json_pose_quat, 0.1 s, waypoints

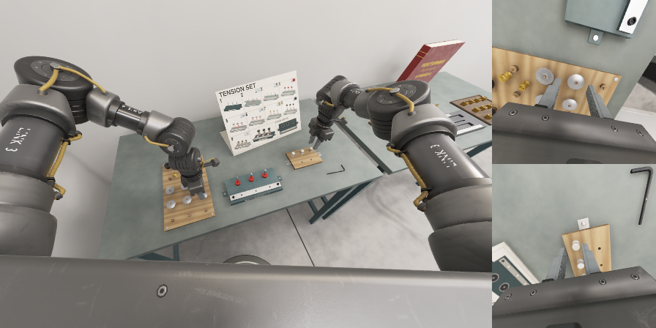R 678 -307 58, 0 0 -100, -94 -33 0, 29. L 417 191 52, 0 0 -100, -94 -33 0, 49. Base. Camera 125 3 645, 59 2 -81, 3 -100 0
{"right": {"position": [0.678, -0.307, 0.058], "rotation": [0.001, -0.816, 0.577, 0.000], "gripper": 0.029}, "left": {"position": [0.417, 0.191, 0.052], "rotation": [0.001, 0.815, -0.579, 0.002], "gripper": 0.049}, "base": [0.000, 0.000, 0.000]}

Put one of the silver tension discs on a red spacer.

{"right": {"position": [0.677, -0.308, 0.057], "rotation": [0.000, -0.815, 0.580, -0.004]}, "left": {"position": [0.416, 0.190, 0.051], "rotation": [0.000, 0.815, -0.579, 0.001]}}
